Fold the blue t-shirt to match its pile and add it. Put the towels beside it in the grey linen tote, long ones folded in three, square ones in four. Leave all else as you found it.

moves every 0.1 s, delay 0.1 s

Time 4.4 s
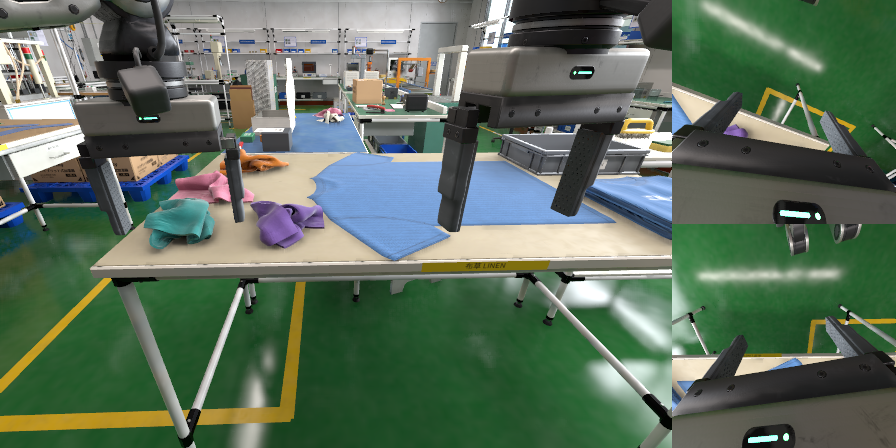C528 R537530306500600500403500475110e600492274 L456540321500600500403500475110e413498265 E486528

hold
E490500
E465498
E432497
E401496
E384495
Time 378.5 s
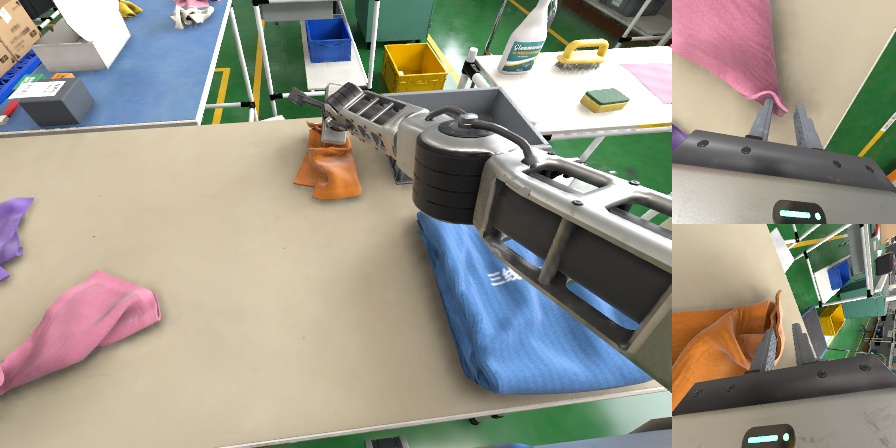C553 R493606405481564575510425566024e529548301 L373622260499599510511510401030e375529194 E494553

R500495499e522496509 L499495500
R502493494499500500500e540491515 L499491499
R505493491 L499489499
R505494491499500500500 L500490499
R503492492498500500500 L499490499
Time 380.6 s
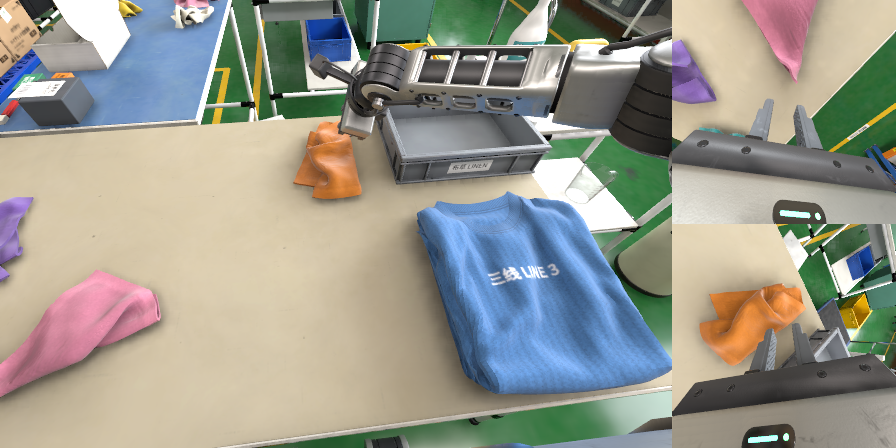C553 R503587379475573563522441577024e576532305 L363600258492599510549512414030e380529184 E494553

R509485474494502505500 L486486498500484502500
R510485475494502505500 L487486499500484502500
R510485475494502505500 L487485499500483501500
R510485474494502506500 L486486498501483501500e500504501
R511486473494502509500 L482490499502483501500
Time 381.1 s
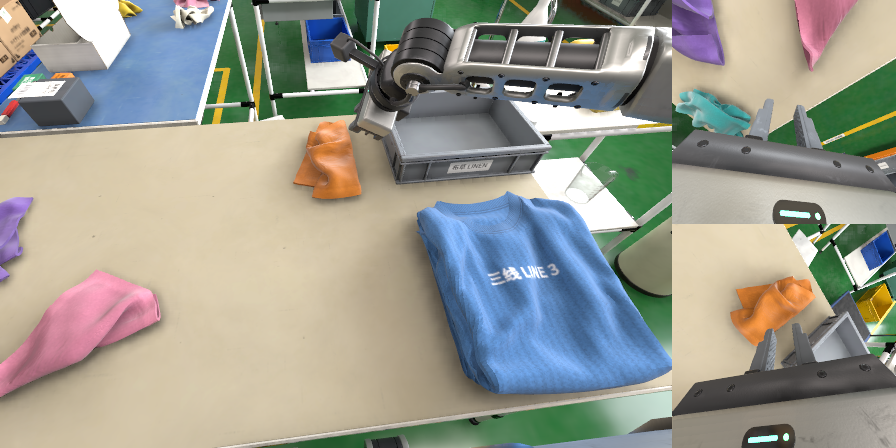C553 R509579366470577556530451582024e588528301 L355592257487599507572514432030e380529184 E494553

R512487471494504511503e529495483 L479494499502483502500
R513487470494504512500 L478496500502483502500
R513486470495504513500 L478496500503483502500
R513486471495504514500 L477496500503482502500
R513487471494504513504 L477496499503482502500
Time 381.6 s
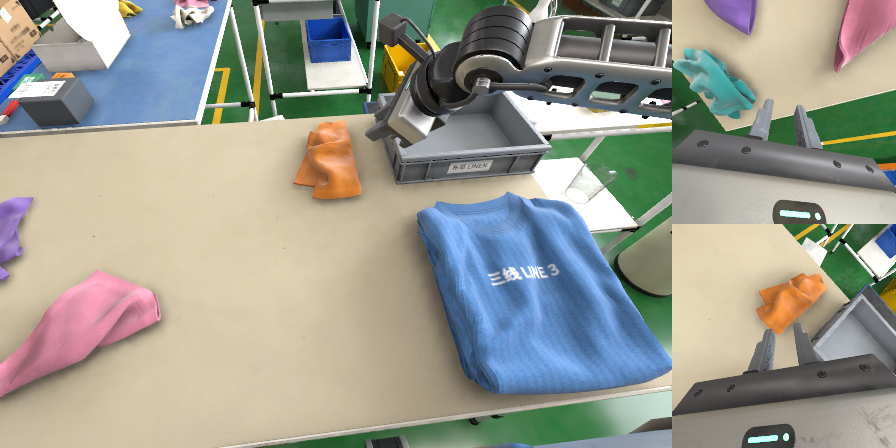C553 R516571350456574552545468583027e604528290 L344589257482598507590519460030e379530186 E494553

R513487471494504513500 L477496499503482501500
R513487470494504513500 L478496500503483501500
R513486470494504513500 L478496500503483502500e497502506
R513486470494504513503 L478496499503482502503e497502506
R513486470495505513500 L478496499503482502500e496501508
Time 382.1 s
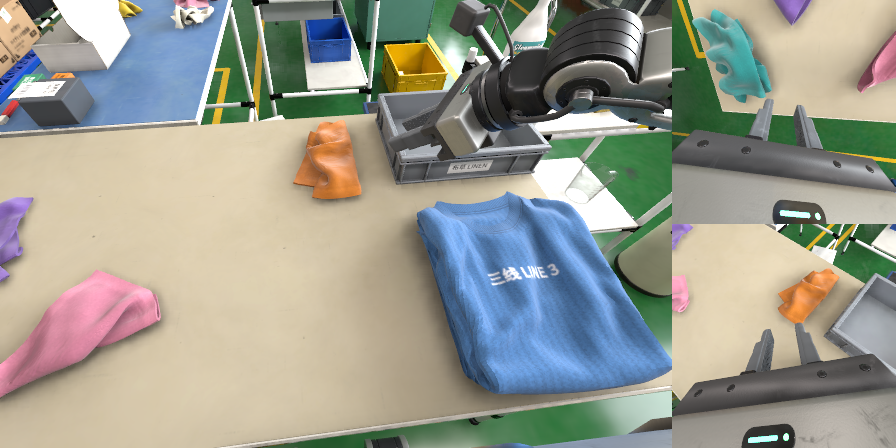C553 R523564334443567548557490582034e618527274 L332587256478597505597523492033e377530189 E494553

R512488472495504512500 L479496500502484502500e496501509
R507493483496502508500 L487498500501490501500
L495500500
hold
R500500500
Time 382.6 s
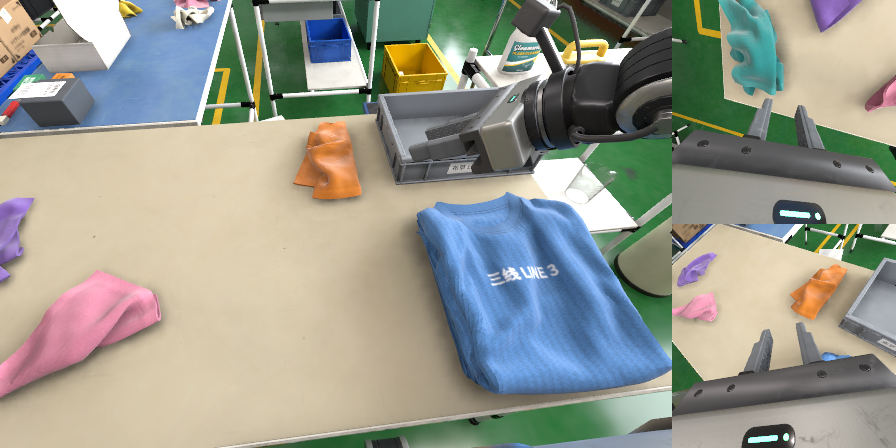C553 R526561327438562547561501579034e623527264 L326587256476597504597524508033e376530192 E494553

hold
hold
R500500501
hold
hold
hold
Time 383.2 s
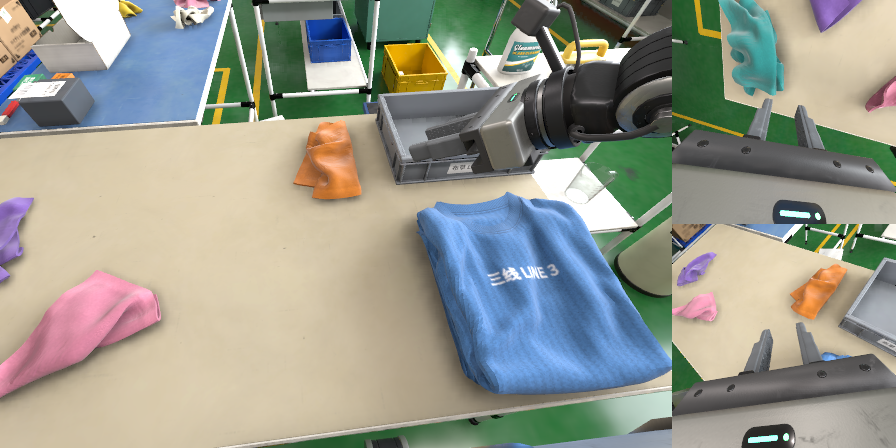C553 R526561327438562547561501580034e623527264 L326586256476597504597524507033e376530192 E494553

R500504500e500504500 L500504500e500505499
R500512500e500512500 L500512500e500512500
R500520500e500520500 L500520500e500520500
R500526500e500523500 L500525501e500522500
R500529500e500525500 L500529500e500523500
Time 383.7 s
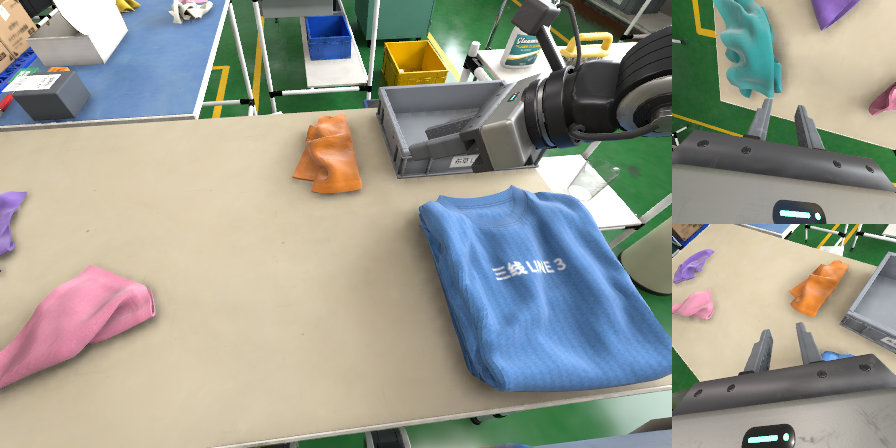C553 R526561327438562547561501580034e623526264 L326587256476597504597524507033e376530192 E494553

R500526500e500524500 L500527500e500523499
R500524500e500523500 L500524500e500524499
R500520500e500522500 L500520500e500524499
R500514500e500520500 L500514500e501521499
hold
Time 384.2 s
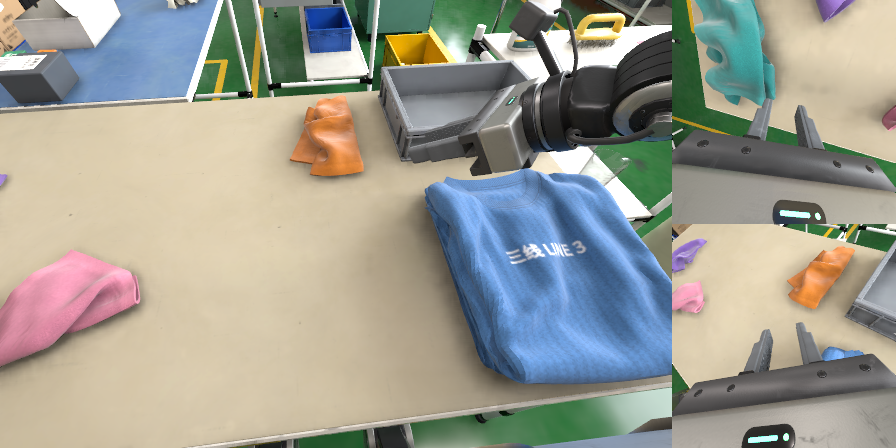C553 R526561327438562547561501580034e623527264 L326587256476597504597524507033e376530192 E494553

L500501500
hold
hold
hold
L487500491504500500503
L475499481508500499506
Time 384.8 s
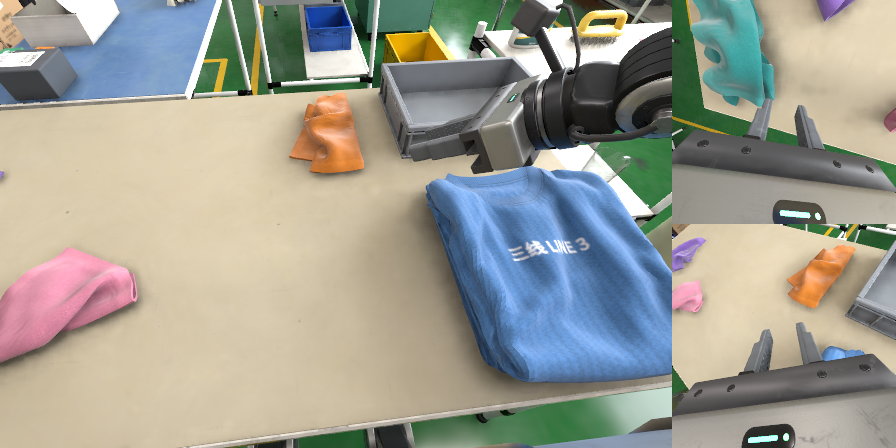C553 R526561327438562547561501580034e623527264 L326587256476597504597524507033e376531191 E494553

L469499476509500499500
L469498477509500499503e504508493
L469498477509500499500e502509497
L470500478508500499500e500507501
L472509483505500500500
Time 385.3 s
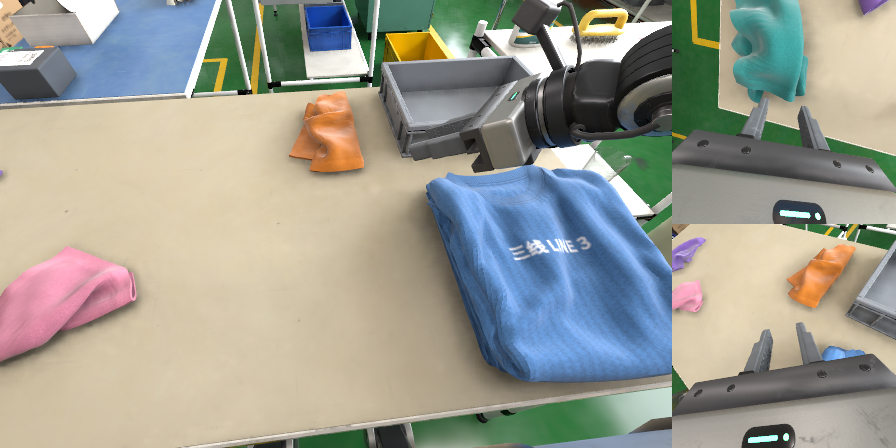C553 R526561327438562547561501580034e623527264 L309585244478595520597520511042e378533188 E494553

L475519488
L476523491
L478522491
L486513494
hold
